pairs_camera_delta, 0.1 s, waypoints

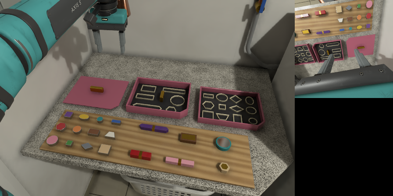R -116 -160 734, 1 73 68, -99 -7 10, 64. Camera 678, -2 -74 -68

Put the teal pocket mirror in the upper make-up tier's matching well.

position x=+77 y=+46 z=-4 rotation rx=-0.2 ry=+0.0 rz=-0.8
